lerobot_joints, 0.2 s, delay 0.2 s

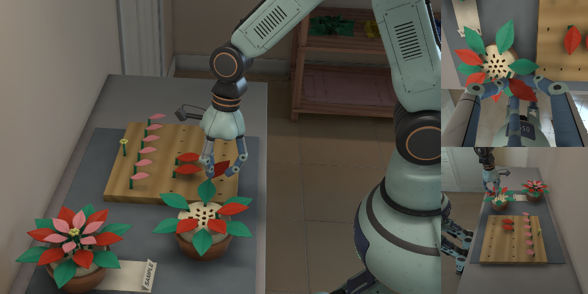R joints 6 8 124 16 36 104, 385 -5 175, 10 14 -99, -53 -83 -17, 34, tips 0 -20 147, 24 14 147, -23 14 147. Torso joints 254. Base. Camera 318 1021 976, 5 -81 -59, -100 -7 2
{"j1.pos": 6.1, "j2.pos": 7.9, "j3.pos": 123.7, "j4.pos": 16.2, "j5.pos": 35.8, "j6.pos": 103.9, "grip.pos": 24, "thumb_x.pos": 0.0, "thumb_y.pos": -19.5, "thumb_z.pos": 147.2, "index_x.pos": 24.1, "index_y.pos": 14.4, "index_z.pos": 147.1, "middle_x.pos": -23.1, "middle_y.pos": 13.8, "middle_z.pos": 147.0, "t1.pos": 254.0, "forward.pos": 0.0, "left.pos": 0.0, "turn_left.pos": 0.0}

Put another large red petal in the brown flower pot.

{"j1.pos": 3.8, "j2.pos": 9.4, "j3.pos": 125.7, "j4.pos": 19.0, "j5.pos": 32.8, "j6.pos": 98.9, "grip.pos": 14, "thumb_x.pos": 0.0, "thumb_y.pos": -20.2, "thumb_z.pos": 147.3, "index_x.pos": 20.0, "index_y.pos": 13.6, "index_z.pos": 146.0, "middle_x.pos": -19.2, "middle_y.pos": 13.0, "middle_z.pos": 145.9, "t1.pos": 254.0, "forward.pos": 0.1, "left.pos": 0.0, "turn_left.pos": 0.0}
